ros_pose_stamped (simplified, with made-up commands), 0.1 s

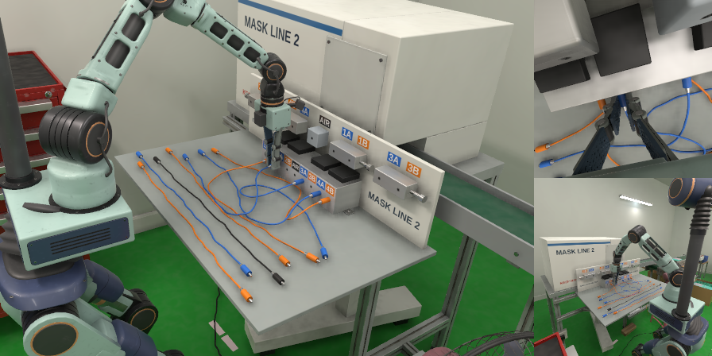R 572 78 52, 8 1 -100, 2 -100 0, 12. Base. Camera -150 -991 696, 48 73 -48, 85 -53 5
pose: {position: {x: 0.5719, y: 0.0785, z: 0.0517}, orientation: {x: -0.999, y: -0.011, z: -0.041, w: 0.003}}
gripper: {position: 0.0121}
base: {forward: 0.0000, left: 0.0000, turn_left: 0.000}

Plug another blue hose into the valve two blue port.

pose: {position: {x: 0.5953, y: 0.0790, z: 0.0547}, orientation: {x: -0.998, y: -0.011, z: -0.069, w: 0.002}}
gripper: {position: 0.0003}
base: {forward: -0.0002, left: 0.0000, turn_left: 0.000}
